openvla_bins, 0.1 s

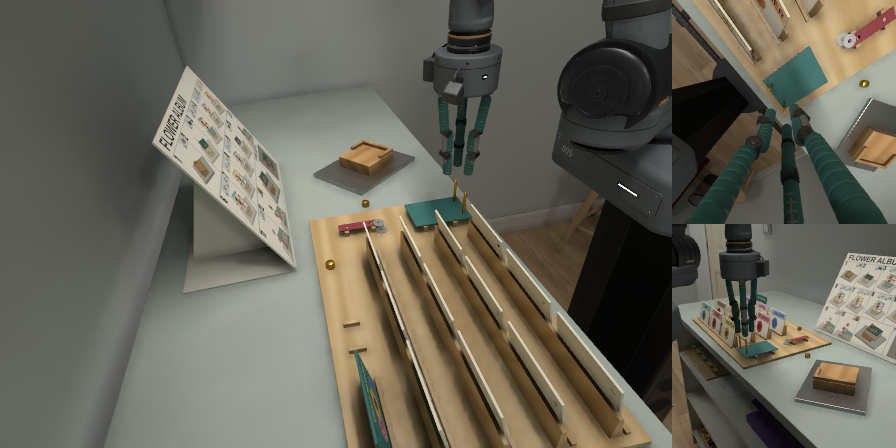R 222 -109 739, 9 81 58, -95 24 -18, 26. Camera 461, -9 -81 -58

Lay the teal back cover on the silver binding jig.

127 134 131 128 128 128 53
